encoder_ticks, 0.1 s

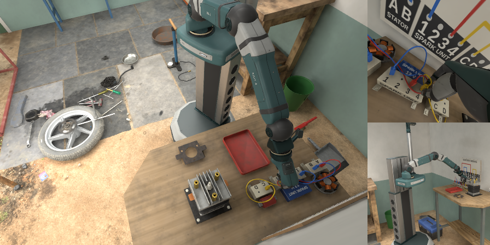R joints -65 67 61 19 9, 355 672 878, -11 -1 -99, 53 84 -7, 0, tips 14 38 124, 17 57 126, 7 45 64. Torso joints 695. Base. Camera 760 624 1631, -38 -43 -82, -71 71 -5
1312,2807,2740,2264,2148,0,14,38,124,17,57,126,7,45,64,695,0,0,2048

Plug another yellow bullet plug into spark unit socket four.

1311,2817,2735,2260,2148,0,18,63,113,21,31,114,7,45,63,695,0,0,2048
